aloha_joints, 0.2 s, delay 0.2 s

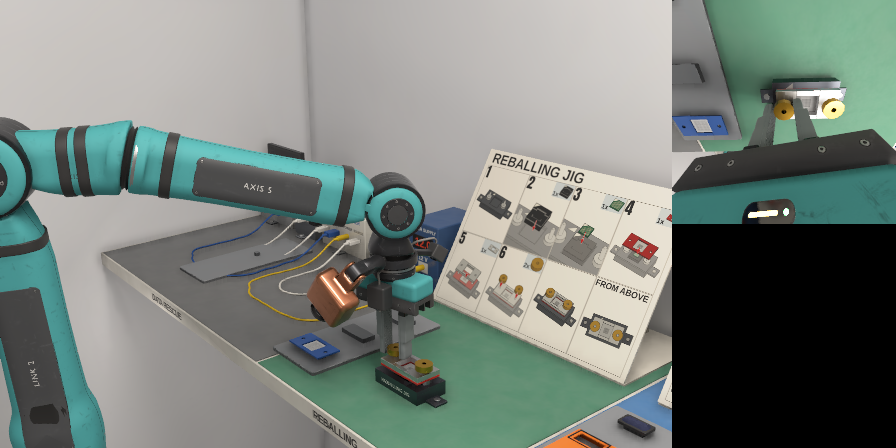R joints 54 -11 115 0 75 138, 345 -387 55, 0 -1 -100, -20 -98 1, 26. Camera -670 -911 632, 81 50 -31, 51 -86 -4
[0.934, -0.187, 2.006, -0.005, 1.313, 2.406, 0.24]

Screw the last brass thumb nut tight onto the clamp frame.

[0.937, -0.186, 2.006, 0.002, 1.318, 2.943, 0.37]
